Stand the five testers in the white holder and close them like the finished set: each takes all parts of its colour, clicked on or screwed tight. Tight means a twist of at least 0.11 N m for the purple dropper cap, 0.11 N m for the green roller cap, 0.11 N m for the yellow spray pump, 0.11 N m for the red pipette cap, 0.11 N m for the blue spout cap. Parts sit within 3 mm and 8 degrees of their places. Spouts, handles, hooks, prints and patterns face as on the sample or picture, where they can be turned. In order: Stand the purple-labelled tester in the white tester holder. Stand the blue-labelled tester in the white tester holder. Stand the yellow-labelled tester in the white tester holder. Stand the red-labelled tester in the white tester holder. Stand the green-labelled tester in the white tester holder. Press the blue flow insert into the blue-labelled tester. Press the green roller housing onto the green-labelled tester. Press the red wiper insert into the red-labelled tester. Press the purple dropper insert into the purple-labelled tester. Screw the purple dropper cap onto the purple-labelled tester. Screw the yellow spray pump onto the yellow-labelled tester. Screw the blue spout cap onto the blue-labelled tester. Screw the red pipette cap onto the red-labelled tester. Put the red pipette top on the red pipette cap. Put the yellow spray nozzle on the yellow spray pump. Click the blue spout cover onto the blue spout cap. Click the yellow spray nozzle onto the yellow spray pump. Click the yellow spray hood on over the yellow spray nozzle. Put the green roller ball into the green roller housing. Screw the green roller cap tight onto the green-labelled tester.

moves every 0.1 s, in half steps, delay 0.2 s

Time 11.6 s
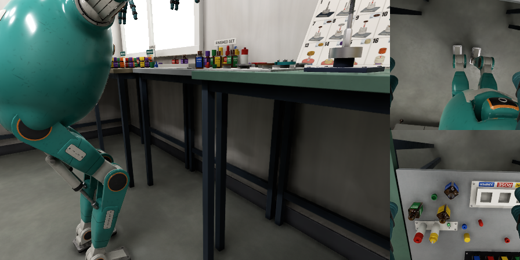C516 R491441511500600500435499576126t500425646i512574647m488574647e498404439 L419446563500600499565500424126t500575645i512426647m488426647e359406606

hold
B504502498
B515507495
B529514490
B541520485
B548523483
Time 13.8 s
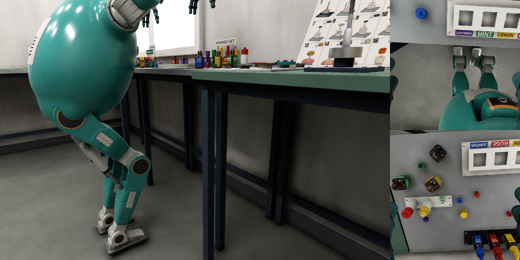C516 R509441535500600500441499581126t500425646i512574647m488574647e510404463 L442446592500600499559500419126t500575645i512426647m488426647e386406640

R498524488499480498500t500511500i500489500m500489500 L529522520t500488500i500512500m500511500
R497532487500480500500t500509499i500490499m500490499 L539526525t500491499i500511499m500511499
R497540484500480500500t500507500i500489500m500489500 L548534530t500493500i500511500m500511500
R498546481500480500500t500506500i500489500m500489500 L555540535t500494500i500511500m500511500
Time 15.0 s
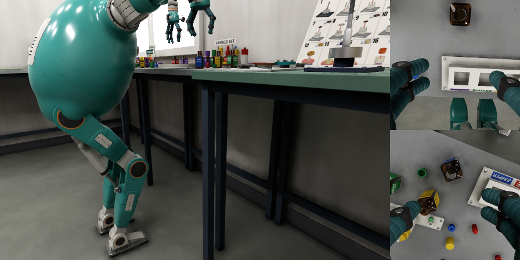C516 R506468524501600500413501550065t500453646i512536647m488536647e512416450 L472468612500600500558500419065t500547646i512465647m488465647e402417642

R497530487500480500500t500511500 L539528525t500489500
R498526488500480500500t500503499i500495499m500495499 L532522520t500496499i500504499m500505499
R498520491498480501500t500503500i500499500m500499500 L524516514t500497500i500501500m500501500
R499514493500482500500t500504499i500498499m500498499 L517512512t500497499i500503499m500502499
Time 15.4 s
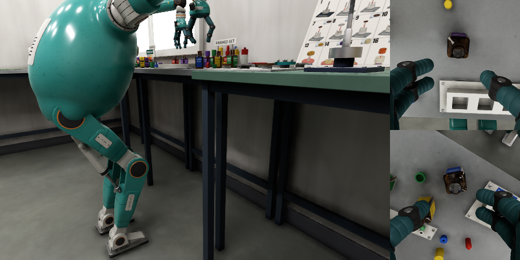C516 R506476520501600500407501536049t500464646i512531647m488531647e512419446 L481475619500600500558500419050t500536646i512469647m488469647e409422642

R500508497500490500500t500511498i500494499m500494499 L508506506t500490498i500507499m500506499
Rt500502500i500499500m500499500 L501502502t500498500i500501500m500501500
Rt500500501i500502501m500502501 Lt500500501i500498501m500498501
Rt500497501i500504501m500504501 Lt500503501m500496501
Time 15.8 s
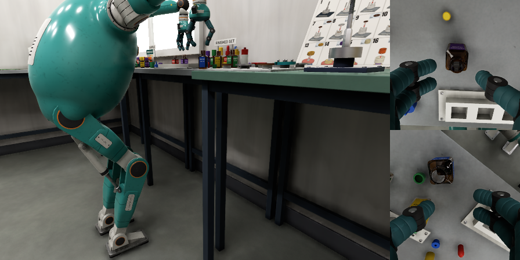C516 R506478519501600500404501526039t500471645i512527646m488527646e512421444 L484478621500600500558500419040t500530644i512473646m488473646e412423641

L500502500
R504498489 L502512496
R508498478 L502524493e503504500
R512498464 L501538494e503510503
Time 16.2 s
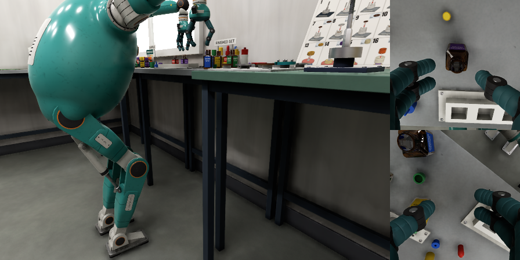C516 R506478519501600500404500527044t500469646i512530647m488530647e512420444 L484478621500600500559500419044t500532645i512470647m488470647e412423641

R516498456 L500544497e501512504
R514498457 L502546499
R513498463 L501544502
R511498470500502500500 L500538500
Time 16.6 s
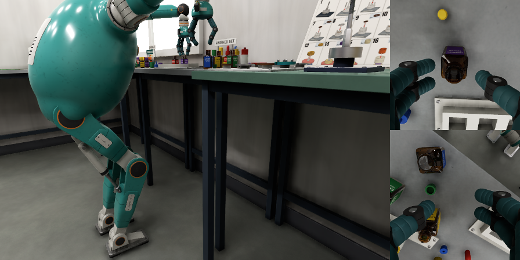C516 R509478511500600500404500527044t500469645i512530647m488530647e509423437 L485487620500600500559500419045t500532645i512470647m488470647e412425642

R509498480 L500528500t500496500i500505500m500504500
R504500489 L500516500t500495500i500506500m500505500
L500508500m500505500
R500500500 Lt500495500i500506500m500505500
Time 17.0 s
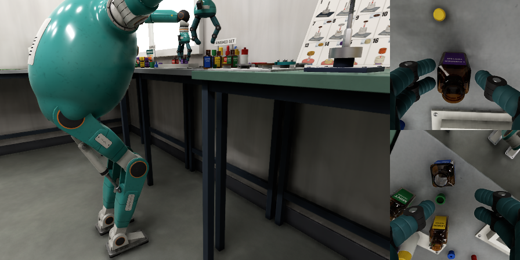C516 R511477505500600501404500527044t500469645i512530647m488530647e505426431 L485494620500600500558500419042t500530645i512472647m488471647e413429643

Lt500495500i500506500m500505500
Lt500501500i500502500m500505500
Lt500497499i500503499m500503499
R502500499 L500498500t500490497i500508497m500507498
R505506488500498500500 L493490495t500483494i500511496m500510496
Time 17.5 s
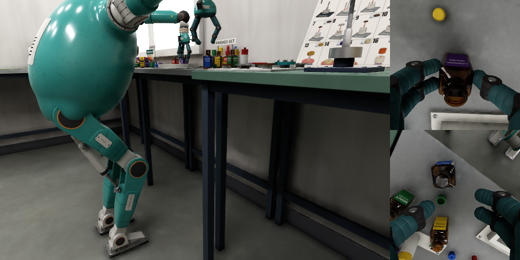C516 R511477505500600500404500527044t500469645i512530647m488530647e505426430 L485494620500600500558500419033t500527646i512477647m488476647e413429643

R510516474 L485478489t500482494i500512496m500511496
R510532471501498502500 L471472475i500512496m500512496
R509544477501498502500 L457472460i500513496
R505550488500498500500 L444474451
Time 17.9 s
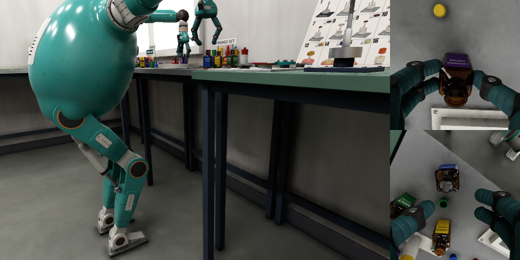C516 R512479502500600500404500527044t500469645i512530647m488530647e504427428 L483492618500600500559500419031t500525645i512478647m488477646e412428643

R502550496 L434476445
R500542500 L434480445e467476504
R500530500t500504500i500495500m500495500 L441484448e473478502
R500518500t500505500 L450494456498500501500e482484500
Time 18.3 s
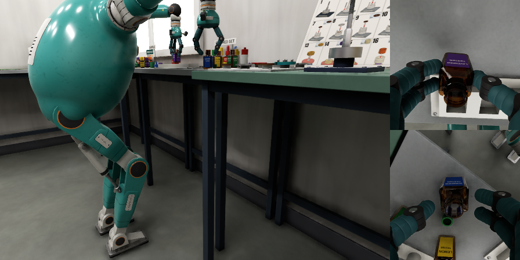C516 R513489499500600501403500525044t500469645i512530647m488530647e502430425 L471487608500600500558500419031t500525645i512478647m488477646e405424644

R500510500t500505500i500495500m500495500 L458500465
Rt500505500i500495500m500495500 L472506476
Rt500505500i500495500m500495500 L483512486
Rt500500499i500499500m500494500 L492510494
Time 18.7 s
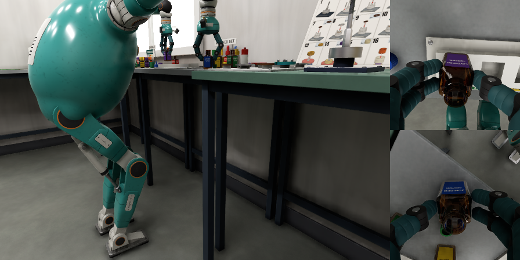C516 R513494499500600501403500525036t500473645i512526647m488526647e502430425 L460485598500600500559500419031t500525645i512478647m488477646e401420644

Rt500506498i500496498m500496498
Rt500512496i500491497m500492497
Rt500518494i500488496m500489496
R498498501
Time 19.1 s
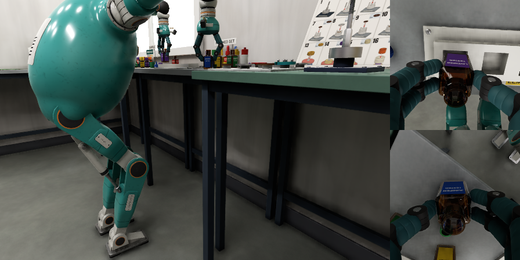C516 R513494499500600501403500525033t500473645i512524647m488523647e502430425 L458486596500600499559500419031t500525645i512478647m488477646e400421645

R497486505500506500500i500488497m500488497 L500504500500496500500
R494474515500512500500t500516495m500488496 L498510501500494500500
R485472536500520500500 L498514501
R476474559500526500500 L498516501
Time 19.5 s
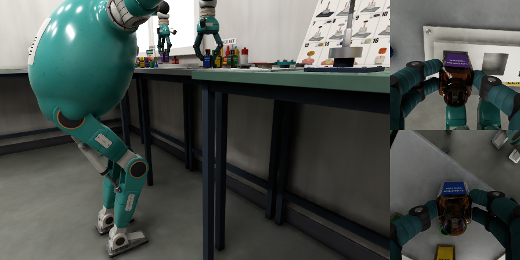C516 R513493500500600501404500527031t500475645i512523646m488523646e502430425 L458487596500600499560500420031t500525645i512478647m488477646e400421645

R467478579498526501500e545464580 L500518500
R463482590500526500500e544458594 L500518500
R461486594500528500500 L500514500
R460490593500528500500 L500510500
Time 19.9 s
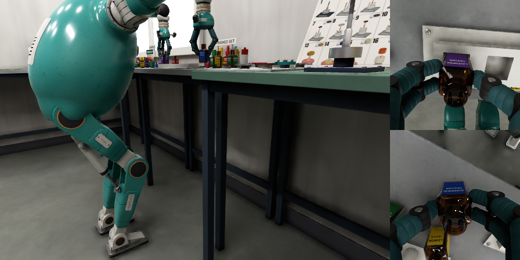C516 R508488512500600500410500543030t500475645i512523647m488523646e509425436 L457490596500600499561500421031t500525645i512478647m488477646e401422645

R462492589500528500500 L500506500
R467494582503528500500e511472592
R472498570503528500500
R476500556501528502500
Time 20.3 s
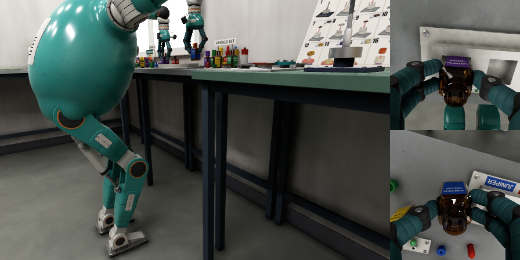C516 R499485532500600499421500561030t500475645i512523647m488523646e517418460 L458493596500600499561500420031t500525645i512478647m488477646e401424646

R482502541501528502500
R489506527500526500500
R496504514502516499500
hold
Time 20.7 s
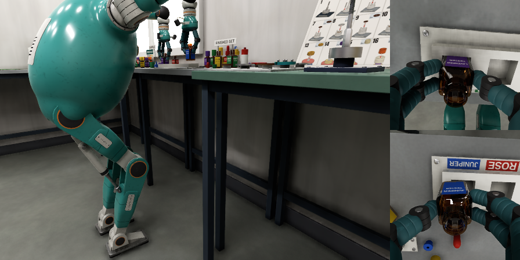C516 R494485545499600500436500577030t500475645i512523647m488523646e517414474 L457493596500600499561500420031t500525645i512478647m488477646e401424646

hold
hold
R497506500 L500502500t500488496i500510497m500509497
R496512501500498500500 Lt500496499i500503499m500503499
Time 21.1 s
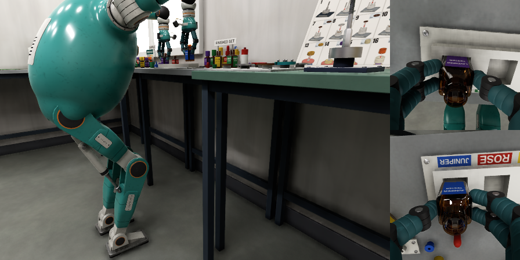C516 R493486546500600501441499581030t500475645i512523647m488523646e517414476 L458493596500600499561500420031t500525645i512478647m488477646e401424646

R498516501 Lt500501500i500499500m500499500
R500516500 L500500500499500498500t500502500i500498500m500498500
R500518500 Lt500503500i500497500m500497500
R500518500 Lt500504500i500496500m500496500
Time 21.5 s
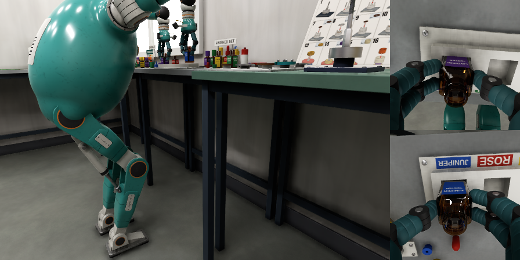C516 R493488547500600501441499580030t500475645i512523647m488523646e518415477 L457493596500600499561500421033t500526645i512477647m488476646e401424646

R500514500
R500510500 L500498500t500501500i500495500m500497500
R500506500 L500484500m500498500
L500466500t500500501m500498500
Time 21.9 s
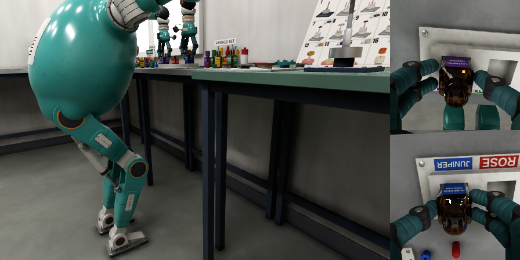C516 R493492547500600501440499580030t500475645i512523647m488523646e519416478 L458493596501600499561499420040t500530645i512473647m488473646e401424646

L498450501i500499500
L499442506t500501500i500499500
L505452537501496502500m500499500
L512466571501492502500
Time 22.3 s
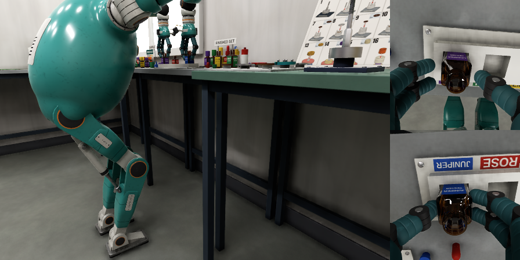C516 R493493547500600501441499580030t500475645i512523647m488523646e519417478 L457486596501600499561499421043t500531646i512470647m488470646e399421645

L516482591500490500500e466504510
L516494598500490500500e468508511
L516500601500490500500e476512509
Re498494501 L516504601500492500500e484514506
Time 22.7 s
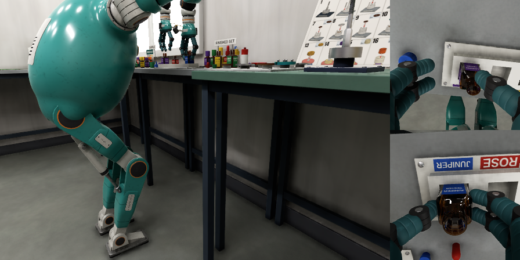C516 R493492547500600501441499580030t500475645i512523647m488523646e519417478 L460478610500600499564499424044t500531645i512469647m488470646e393421646

Rt500515495i500487496 L516506601502492499500
L516504598502490499500
L516504591503490500500
L515504584501490502500
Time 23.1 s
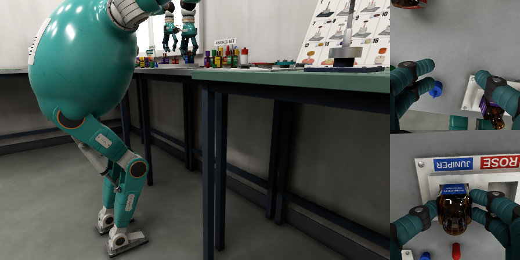C516 R493492547500600501441499580030t500475645i512523647m488523646e518416478 L463479632501600499570499428045t500531645i512469647m488470646e389423648

L512506571500490500500
L509506558502490499500
L507502543502492499500
L506502529502492499500
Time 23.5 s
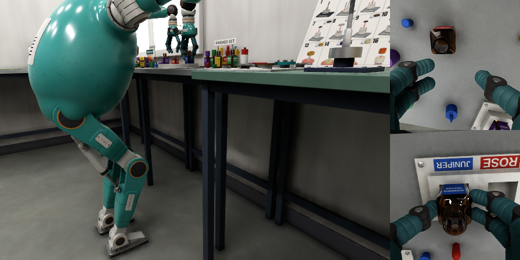C516 R493492547500600501441499580030t500475645i512523647m488523646e518416478 L466480650500600499575499434045t500531645i512469647m488470646e391426649

L504502515
L501502504500498500500
L500500500
hold
